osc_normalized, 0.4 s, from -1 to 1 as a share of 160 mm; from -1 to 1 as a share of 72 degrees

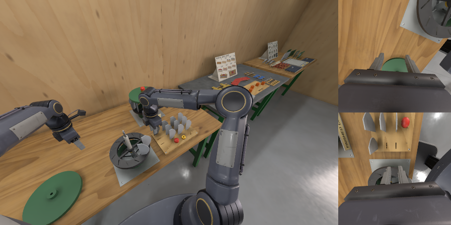R 461 -89 180, 0 0 -100, -95 -33 0, 20. L 512 284 177, 0 -1 -100, -86 -51 1, 60. Base. Camera 51 -29 672, 70 -26 -66, -35 -94 0

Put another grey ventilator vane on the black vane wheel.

[0.505, -0.117, -0.096, -0.003, 0.006, -0.059, 0.63, 0.002, -0.001, -0.001, 0.000, 0.000, 0.000, -0.09, 0.000, 0.000, 0.000]
